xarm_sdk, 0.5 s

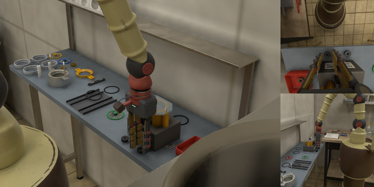R 399 -226 33, 0 0 -100, 36 93 0, 35. Camera -467 -687 748, 78 41 -48, 47 -88 0
arm.set_servo_cartesian([399.3, -225.8, 33.3, -179.8, -0.1, 159.1])
arm.set_gripper_position(228)

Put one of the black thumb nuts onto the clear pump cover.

arm.set_servo_cartesian([399.5, -226.5, 22.5, -179.8, 0.0, 159.1])
